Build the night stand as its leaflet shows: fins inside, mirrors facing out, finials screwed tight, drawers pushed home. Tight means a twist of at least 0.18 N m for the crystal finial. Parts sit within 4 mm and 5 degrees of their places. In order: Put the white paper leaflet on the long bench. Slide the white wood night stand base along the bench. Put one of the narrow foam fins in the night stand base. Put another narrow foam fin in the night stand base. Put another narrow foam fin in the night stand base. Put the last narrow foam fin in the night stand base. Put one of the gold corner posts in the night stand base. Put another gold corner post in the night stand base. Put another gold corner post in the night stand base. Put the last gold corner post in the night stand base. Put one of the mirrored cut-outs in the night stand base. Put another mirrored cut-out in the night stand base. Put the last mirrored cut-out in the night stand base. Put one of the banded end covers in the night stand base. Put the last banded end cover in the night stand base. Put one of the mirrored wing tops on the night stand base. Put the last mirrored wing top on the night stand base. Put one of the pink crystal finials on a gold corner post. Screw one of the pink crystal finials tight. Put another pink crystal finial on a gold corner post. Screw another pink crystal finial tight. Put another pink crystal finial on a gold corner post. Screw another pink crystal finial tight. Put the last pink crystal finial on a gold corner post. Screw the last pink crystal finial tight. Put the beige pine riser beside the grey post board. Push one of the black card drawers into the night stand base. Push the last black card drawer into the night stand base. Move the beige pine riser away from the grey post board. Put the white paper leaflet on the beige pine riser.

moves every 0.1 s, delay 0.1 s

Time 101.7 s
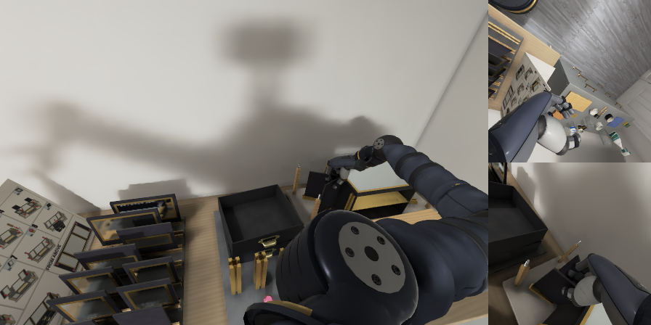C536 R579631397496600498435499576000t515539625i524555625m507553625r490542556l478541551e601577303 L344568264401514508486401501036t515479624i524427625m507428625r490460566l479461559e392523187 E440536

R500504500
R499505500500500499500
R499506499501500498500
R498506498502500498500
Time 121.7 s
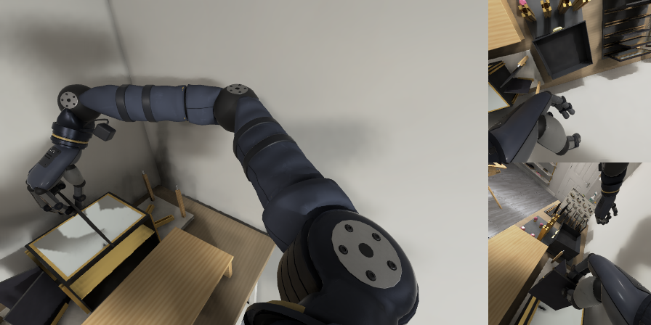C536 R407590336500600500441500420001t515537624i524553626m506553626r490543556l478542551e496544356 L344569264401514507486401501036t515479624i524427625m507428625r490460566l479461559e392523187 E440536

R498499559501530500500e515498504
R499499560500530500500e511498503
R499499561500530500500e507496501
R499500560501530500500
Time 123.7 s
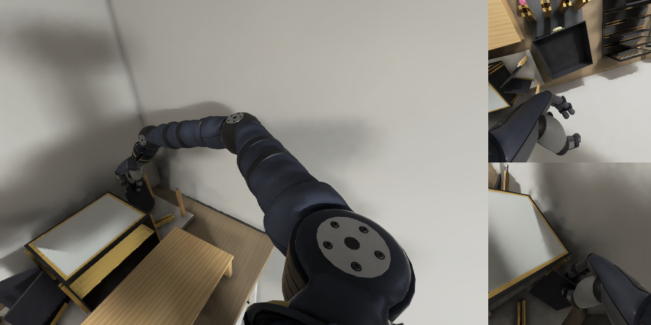C536 R406630390500600500400500509001t515537624i524553626m507552626r490543556l478542551e499559358 L344568264401514507486401501036t515479624i524427625m507428625r490460566l479461559e392522187 E440536

hold
R500495500
R500491500500500501500
R500491499500498503500
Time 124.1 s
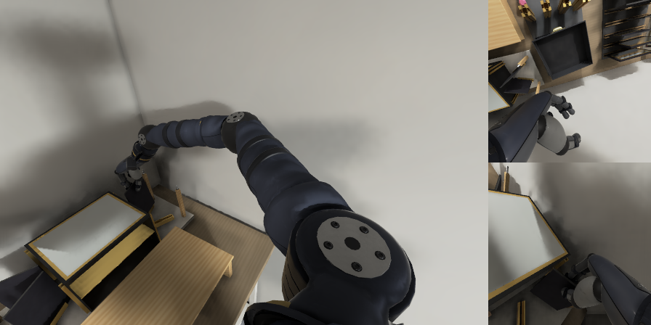C536 R406628390500600500400500509001t516537624i524554626m507552626r490543556l478542551e500559358 L344568264401514507486401501036t515479624i524427625m507428625r490460566l479461559e392522187 E440536

R501494499500497506500
R502499499499496507500
R501503500499496507500
R500507501
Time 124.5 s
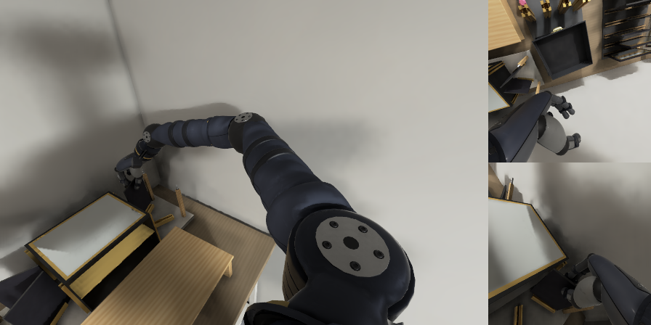C536 R406627390491600499401491503001t516537624i524554626m507552626r490543556l478542551e503561359 L344568264401514507486401501036t515479624i524427625m507428625r490460566l479461559e392522187 E440536

R500509500
R500506499500500501500
hold
hold
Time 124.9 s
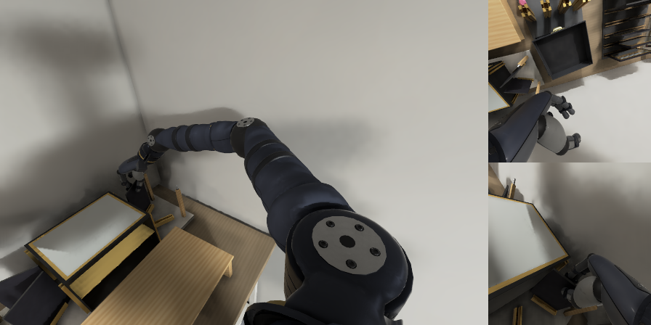C536 R406630390489599499401489503001t516537624i524554626m507552626r490543556l478542551e504563359 L344568264401514507486401501036t515479624i524427625m507428625r490460566l479461559e392522187 E440536

hold
R500502497503499499500
R499504495505499499500
R499504497
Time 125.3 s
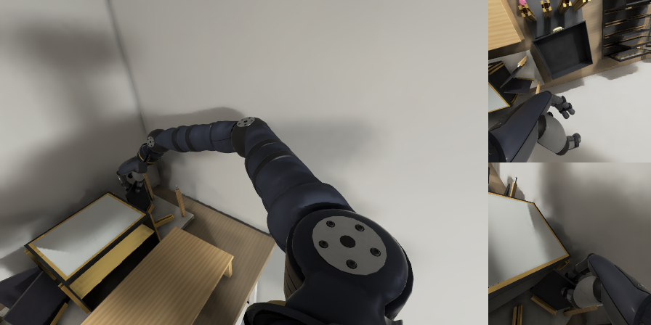C536 R406630389489599503401489502001t516537624i524554626m507552626r490543556l478542551e504563359 L344568264401514507486401501036t515479624i524427625m507428625r490460566l479461559e392522187 E440536

R500505499
R501506500
R500506501499500500500
R500506502497500500500
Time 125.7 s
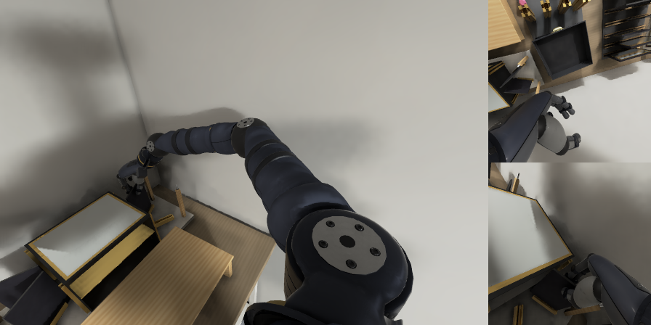C536 R406633389489599503401489502001t516537624i524554626m507552626r490543556l478542551e504564359 L344568264401514507486401501036t515479624i524427625m507428625r490460566l479461559e392522187 E440536

R501507502496500500500
R501507503
R500507502499500500500
R500504500
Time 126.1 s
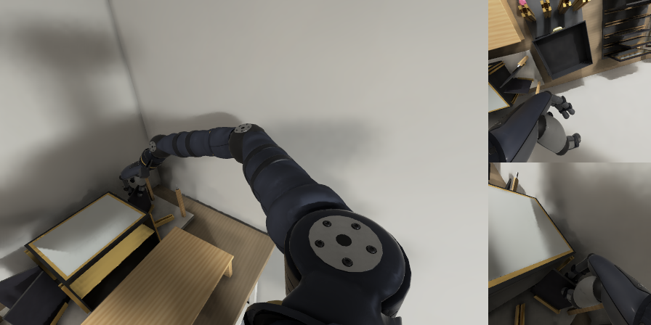C536 R406636390489599499401489502001t516537624i524554626m507552626r490543556l478542551e502567359 L344568264401514507486401501036t515479624i524427625m507428625r490460566l479461559e392522187 E440536

hold
hold
R500500500
Rt500506498i500498499m499496498
Rt500502499i500499499m500499499
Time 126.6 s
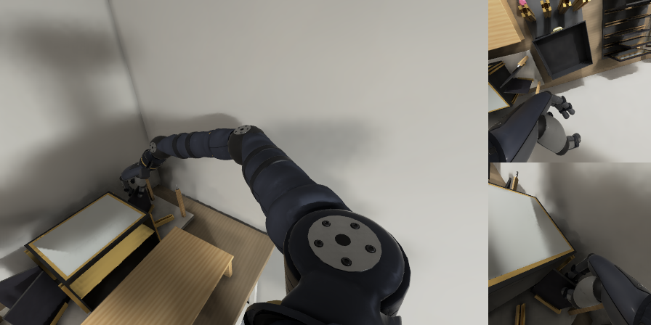C536 R406636390489599499401489502001t516537624i524554626m507552626r490543556l478542551e502567359 L344568264401514507486401501036t515479624i524427625m507428625r490460566l479461559e392522187 E440536

Rt500499500i500501500m500501500
Rt500498500i500502500m500502500
Rt500497500i500503500m500503500
Rt500496500i500504500m500504500
Rt500495500i500508500m500509500r500498503l500499504
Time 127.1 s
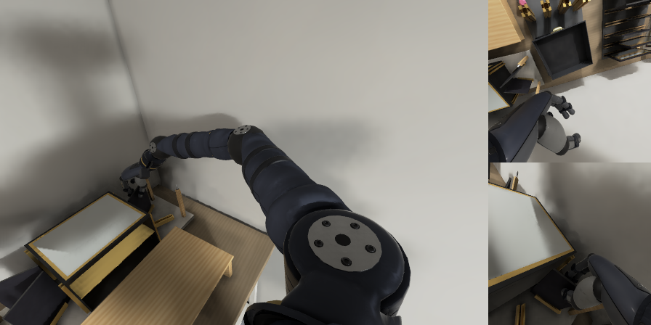C536 R406636390490599499401490502007t515534624i524556625m507555626r490543556l478542551e502567359 L344568264401514507486401501036t515479624i524427625m507428625r490460566l479461559e392522187 E440536

Rt500497500i500506500r500497504l500499503
Rr500498507l501498505
Rm500501500l500500503
R500499500r500500504l500500503
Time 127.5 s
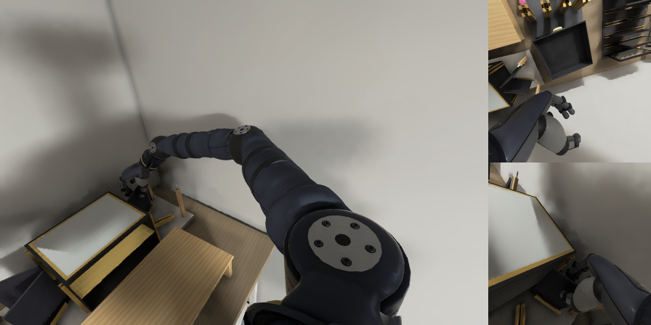C536 R406636390489599499401490502018t515531624i524563625m507563626r490540562l478540555e502567359 L344568264401514507486401501036t515479624i524427625m507428625r490460566l479461559e392522187 E440536

R500492500r500500502l500500502e500493501
R500484500r500500502e502489502
R500475500l500500501e506485502
R501471500l500500501e505485503
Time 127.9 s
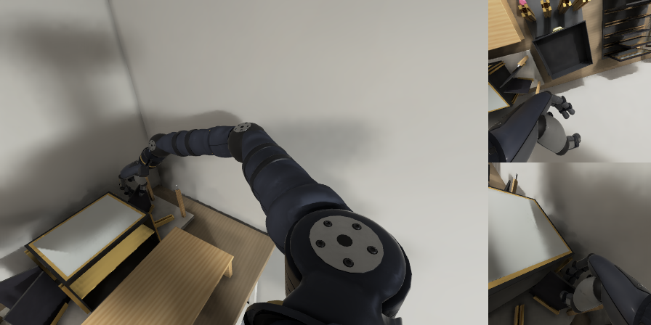C536 R406632390489599499401490502018t515530624i524563625m507563626r490540565l478540558e503564359 L344568264401514507486401501036t515479624i524427625m507428625r490460566l479461559e392523187 E440536

R500472500e504484502
R500480499
R500489500
Rl501499501
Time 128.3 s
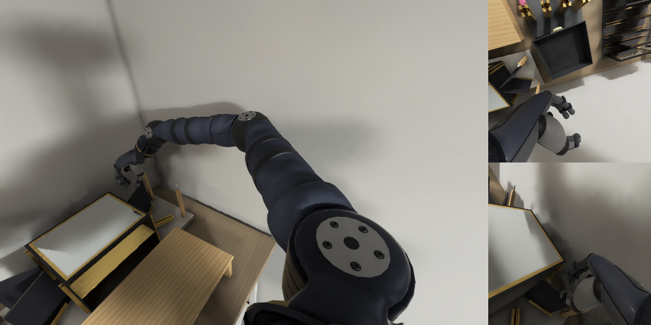C536 R406622390489599499401490502018t515530624i524563625m507563626r490540566l478540559e505559360 L344568264401514507486401501036t515479624i524427625m507428625r490460566l479461559e392523188 E440536

R500499500
hold
L500499499500499500500t500496500i500505500m499503500
L501499497500495498500m499504500
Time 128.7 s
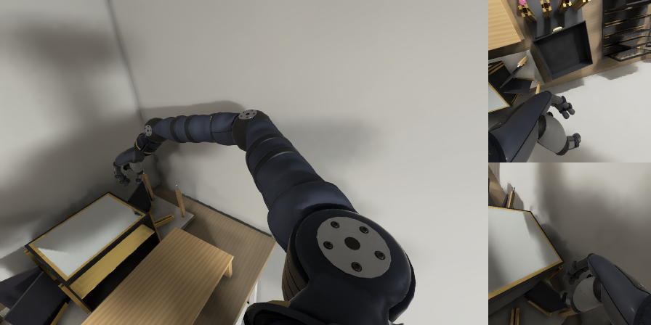C536 R406622390489599499401490502018t515530624i524563625m507563626r490540566l479539560e505559360 L344568263401514507486401501035t515478624i524428625m507428625r490460566l479461559e392523188 E440536

L501499493500490495500t500496500i500506500m500504501
L502500484500484491500t500496500i500506500m500504500
L504500475501478488500m500505500
L505499464503473486500t500497500
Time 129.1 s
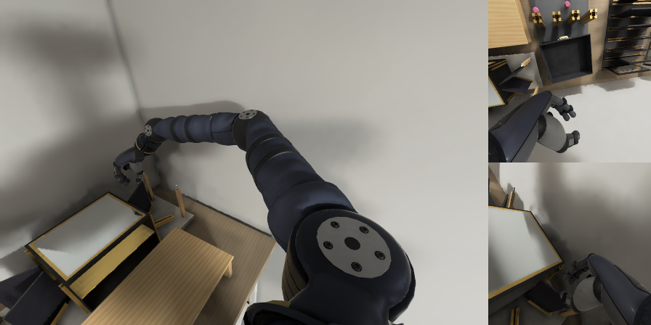C536 R406622390489599499401490502018t515530624i524563625m507563626r490540566l479539560e505559360 L344569258403523490477403498024t515473624i524435626m506433625r490460566l479461559e392522189 E440536

L505499456505469484500t500499500i499502500m500501500
L505501450507467484500t501492498i499504499m500503499r500500498l500500499e498503478
L505502447509466485500t500499500i500501500m500501500r501500500l500500501e499503470
L505503445511466486500t500495499i500502499m500503499r500500499l500500499e499506462
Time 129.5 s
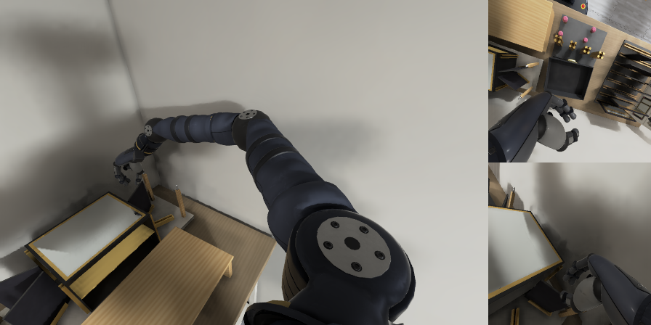C536 R406622390489599499401490502018t515530624i524563625m507563626r490540566l479539560e505559360 L348570234429549449461413471015t516468623i523439625m506437625r490460565l478461559e392524180 E440536

L506504444513466487500t499502500i500499500m500499500r500500501l500500501e500511455
L506506443514466489500t500501501i500498501m500499501e504514448
L505508441515467491500i500497501e509516443
L505509440516467493500t500501501e514520439
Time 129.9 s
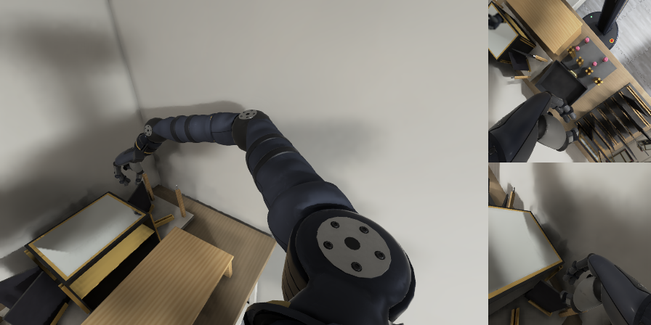C536 R406622390489599499401490502018t515530624i524563625m507563626r490540566l479539560e505559360 L352573213464568436468427440017t515469624i524438626m506437625r490460566l478461560e392527164 E440536

L506510440517467494500e520523438
L506512440517467497500
L507515440517467499500
L508517440517467501500
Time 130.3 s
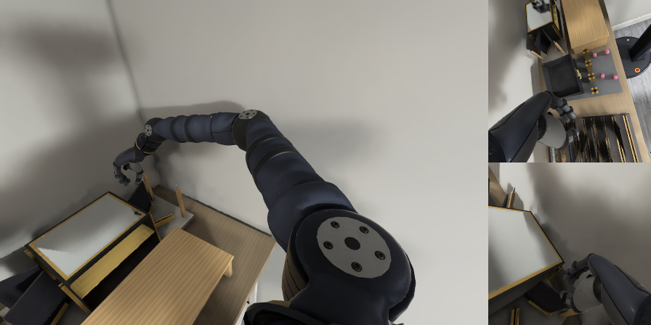C536 R406621390490599499401490502018t515530624i524563625m507563626r490540566l479539560e505559360 L356579184502587450506450414018t515470625i523437626m506437626r490460566l478461560e405541131 E440536

L508520440517467503500
L508524441517467506500
L509528443516468508500
L509534447513469509500e559547471
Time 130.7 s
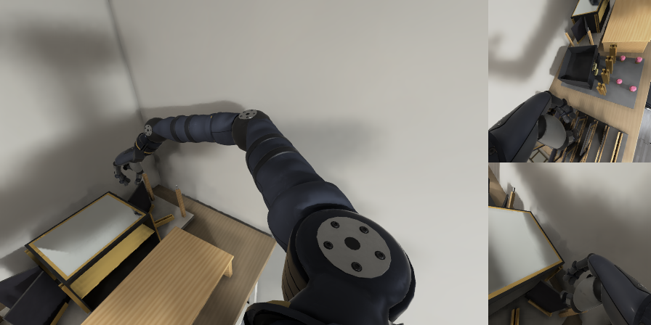C536 R406621390490599499401490502018t515530624i524563625m507563626r490540566l479539560e505559360 L360590160513597478551475418018t515470625i523437626m506437626r490460566l478461560e427561110 E440536

L509540452512471509500e560547480
L508546461510474510500e557542488
L506551469507477509500e552534494
L504551481505484507500e538525499
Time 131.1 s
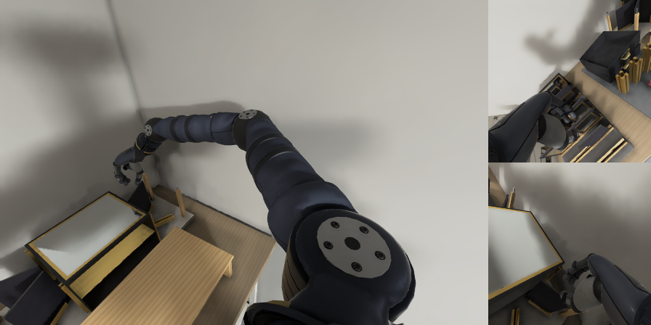C536 R406621390489599499401489502018t515530624i524563625m507563626r490540566l479539560e505559360 L362609143504600497582495442018t515470625i523437626m506437626r490460566l478461560e451578104 E440536

L502547491503490505500e525516501
L501536497e513511502
L501525499
L500513500
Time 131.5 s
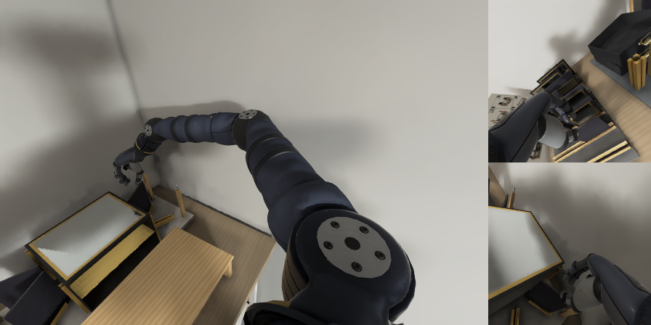C536 R406622390490599499401490502018t515530624i524563625m507563626r490540566l479539560e505559360 L363625141500600500587500450018t515470625i523437626m506437626r490460566l478461560e459584105 E440536

hold
hold
hold
hold
L500507500
